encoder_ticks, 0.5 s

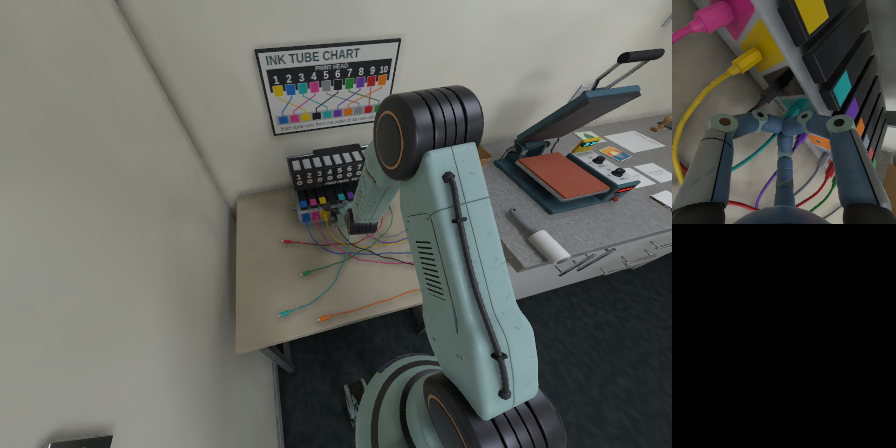R joints -4 40 120 11 -29 56, 582 17 894, 70 -4 -72, 30 -89 34, 0, tips 0 -9 133, 5 3 131, -8 6 134. Torso joints 310. Base. Head -14 52. Camera 43 191 1556, 60 -15 -78, -25 -97 0
2005,2500,3409,2173,1720,2681,0,0,-9,133,5,3,131,-8,6,134,310,0,0,2048,1884,2634

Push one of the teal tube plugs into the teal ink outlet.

2005,2498,3412,2175,1719,2680,13,0,-15,132,13,7,132,-13,7,132,310,0,0,2048,1884,2634
